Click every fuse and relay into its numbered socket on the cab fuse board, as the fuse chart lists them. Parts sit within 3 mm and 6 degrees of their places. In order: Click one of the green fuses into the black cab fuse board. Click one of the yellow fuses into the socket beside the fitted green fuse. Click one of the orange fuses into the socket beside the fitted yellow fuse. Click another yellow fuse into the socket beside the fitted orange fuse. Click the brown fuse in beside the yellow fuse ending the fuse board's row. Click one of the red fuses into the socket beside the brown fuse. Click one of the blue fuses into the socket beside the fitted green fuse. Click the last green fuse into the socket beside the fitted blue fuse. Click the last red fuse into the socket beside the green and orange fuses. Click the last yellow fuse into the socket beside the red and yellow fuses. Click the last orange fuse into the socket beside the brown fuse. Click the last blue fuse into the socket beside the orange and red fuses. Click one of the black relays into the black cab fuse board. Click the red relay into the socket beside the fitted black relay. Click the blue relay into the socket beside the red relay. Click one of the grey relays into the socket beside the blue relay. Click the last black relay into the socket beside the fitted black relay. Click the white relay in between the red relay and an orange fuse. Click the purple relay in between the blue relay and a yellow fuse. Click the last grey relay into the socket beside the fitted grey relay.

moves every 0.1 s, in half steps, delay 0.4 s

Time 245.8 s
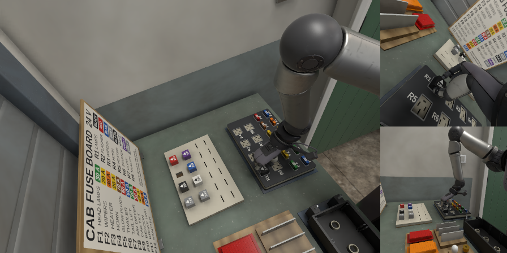C551 R529672336500600500405500468012t512522604i513556605m506537553r492536547e539557333

R503488499t500499500i501501500
R501478498t500498500i501502500
R496470500t500497500i500503500
R486468501t500497500i500503500
R464474508t501494500i500505500m500499504r500498504
R441484514t501496500m500500505r500499504
R412490521m500500506r500499504
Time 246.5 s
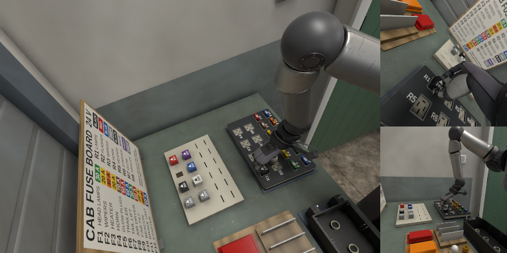C551 R529671336500600499405500468016t512520604i513558606m506537553r492536547e540556333

R391496526500498500500m500500505r500499504
R374496528m500500504r500499504
R368498532
R362498533502498501500e491528547
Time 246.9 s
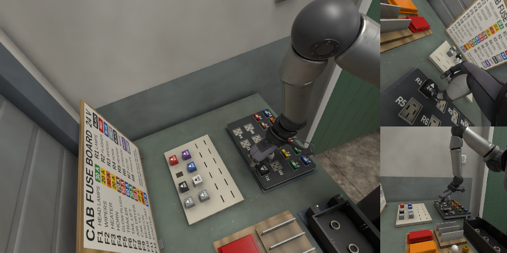C551 R525667337500600499405500468023t513515604i513563606m506537556r492535550e543551333

R362498533m500500501r500500501e488538552
R361498535502498501500e485548553
R361496535e478558536
R359496538e466568500
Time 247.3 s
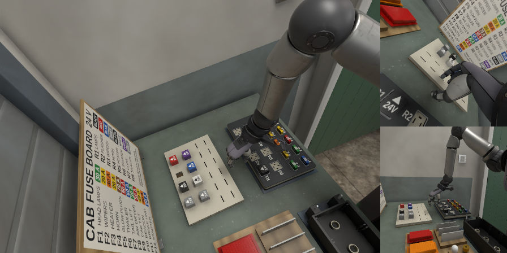C551 R506667341500600499406500467024t513514604i513564606m506537561r492534555e543552339

R360496537501500503500
R366496535
R373498530500498500500
R390502523
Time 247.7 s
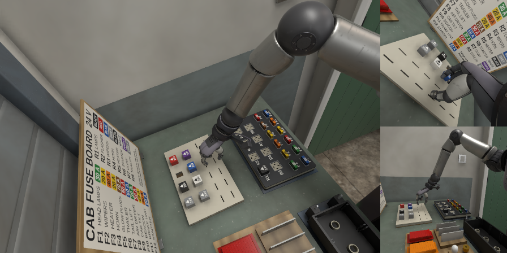C551 R484667347501600499406500465024t513514604i513564606m506537562r492534555e541559347

R409504517
R434508508
R457510504
R478510499
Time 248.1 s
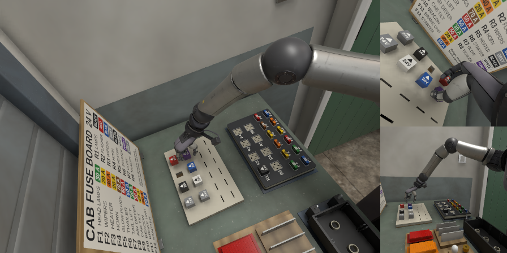C551 R465666352500600500406500466024t513514604i513564606m506537562r492534555e533573341

R491506500
hold
R501500498
hold
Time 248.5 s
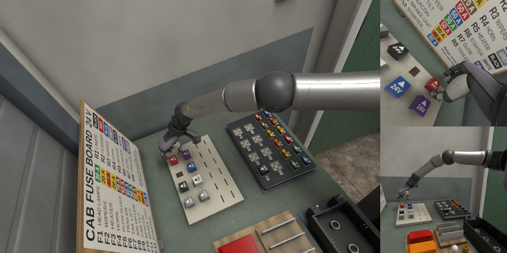C551 R450668356501600499406501465024t513514604i513564606m506537562r492534555e531590340

hold
hold
hold
hold
